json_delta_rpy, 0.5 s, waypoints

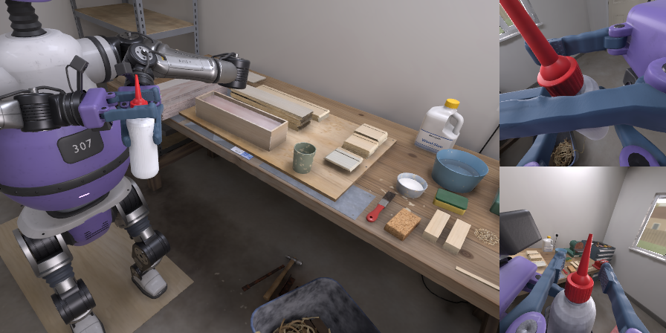R 476 46 430, 63 77 7, 77 -63 0, 56. L 465 21 357, 74 -52 -42, -57 -82 0, 43. Camera 1005 -272 721, -51 62 -60, 75 66 5

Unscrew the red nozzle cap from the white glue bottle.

{"right": {"position": {"x": -0.3, "y": 0.0, "z": 0.1}, "grip": 0.00}, "left": {"position": {"x": -0.5, "y": -0.2, "z": 0.8}, "grip": 0.37}}
